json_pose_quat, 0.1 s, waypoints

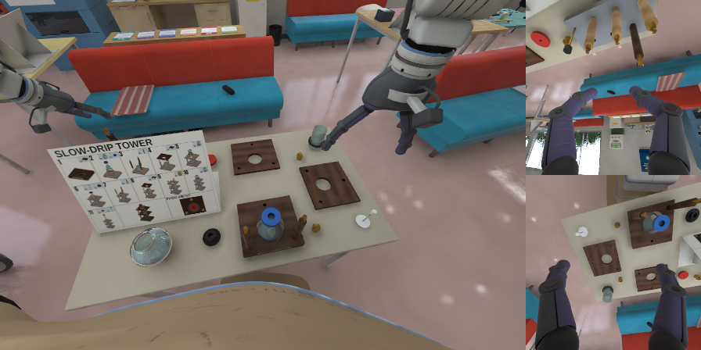R 369 -177 370, 0 0 -100, 0 100 0, 126, tips 0 -74 146, 0 74 147. L 536 555 283, 57 -3 -82, 3 100 -1, 48, tips 0 32 146, 0 -32 147. Base. Head 4 54. Camera 95 8 634, 58 4 -81, 7 -100 0
{"right": {"position": [0.369, -0.177, 0.370], "rotation": [0.001, 0.000, -1.000, 0.001], "gripper": 0.126, "thumb": [0.000, -0.074, 0.146], "index": [0.000, 0.074, 0.147]}, "left": {"position": [0.536, 0.555, 0.283], "rotation": [0.299, 0.013, 0.954, -0.012], "gripper": 0.048, "thumb": [0.000, 0.032, 0.146], "index": [0.000, -0.032, 0.147]}, "base": [0.000, 0.000, 0.000], "head": [0.071, 0.943]}

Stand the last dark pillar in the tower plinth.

{"right": {"position": [0.369, -0.178, 0.370], "rotation": [0.001, 0.000, -1.000, 0.000]}, "left": {"position": [0.567, 0.607, 0.254], "rotation": [0.299, -0.118, 0.946, 0.038], "gripper": 0.049}, "head": [0.063, 0.930]}
